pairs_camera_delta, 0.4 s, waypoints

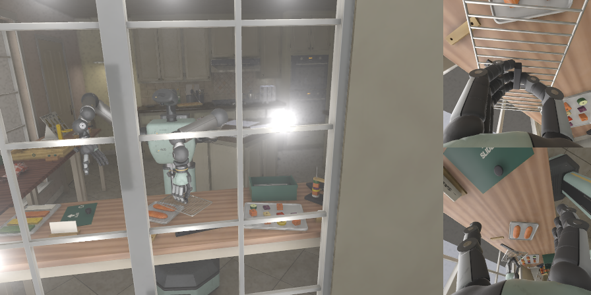R -688 107 1622, 25 94 22, 22 -27 94, 126, tips 0 -75 145, 23 74 147, 0 74 147, -23 74 147. L -186 254 1470, 3 96 28, 60 -24 76, 7, tips 0 13 144, 23 -12 146, 0 -12 146, -23 -11 146. Base. Camera 784, -3 -96 -28

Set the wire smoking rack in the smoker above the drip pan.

R: position x=-1 y=+0 z=+1 rotation rx=-0.1 ry=+0.1 rz=+0.0 | L: position x=-1 y=-1 z=+0 rotation rx=-0.1 ry=+0.1 rz=+0.0 grip=-7 thumb thumb_x=+0 thumb_y=-13 thumb_z=-6 index index_x=+0 index_y=+6 index_z=-2 middle middle_x=+0 middle_y=+6 middle_z=-2 ring ring_x=+0 ring_y=+8 ring_z=-3 | base forward=-37 left=+57 turn_left=+14.2
